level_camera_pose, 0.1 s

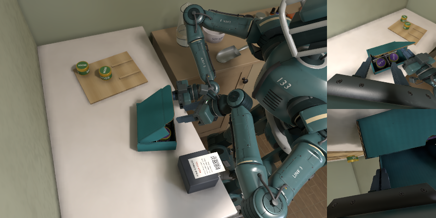R 20 859 691, -97 22 -6, 7 1 -100, 2. L 100 757 542, -72 66 23, 43 15 89, 55. Base. Camera 961, 3 80 59, 100 -4 0
R505715423403522494507501400002 L525689385428566523543515589055 B500500500

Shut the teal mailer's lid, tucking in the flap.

R505715423403523495506501400000 L524686388433568531556518581058
